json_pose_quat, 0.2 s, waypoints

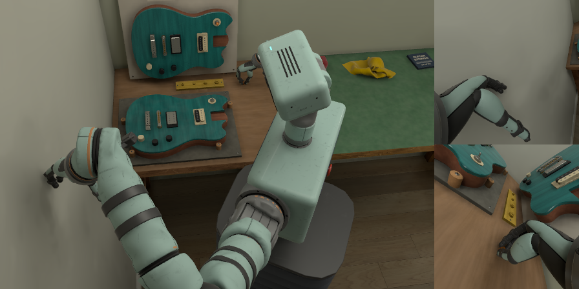R 341 -673 7, 0 0 -100, 99 17 0, 2, tips 13 32 104, 18 47 105, 3 46 105. L 347 342 544, 0 0 -100, -100 0 0, 81, tips 13 10 103, 18 -89 104, 4 -90 105. Base. Camera -67 665 1223, 24 -60 -76, -92 -39 2
{"right": {"position": [0.341, -0.673, 0.007], "rotation": [0.001, -0.643, -0.765, 0.002], "gripper": 0.002, "thumb": [0.013, 0.032, 0.104], "index": [0.018, 0.047, 0.105], "middle": [0.003, 0.046, 0.105]}, "left": {"position": [0.347, 0.342, 0.544], "rotation": [0.001, 0.707, -0.707, 0.001], "gripper": 0.081, "thumb": [0.013, 0.010, 0.103], "index": [0.018, -0.089, 0.104], "middle": [0.004, -0.090, 0.105]}, "base": [0.000, 0.000, 0.000]}

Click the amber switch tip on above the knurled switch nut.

{"right": {"position": [0.341, -0.671, 0.030], "gripper": 0.000, "thumb": [0.014, 0.042, 0.100], "index": [0.017, 0.039, 0.102], "middle": [0.003, 0.041, 0.103]}, "left": {"middle": [0.003, -0.090, 0.105]}}
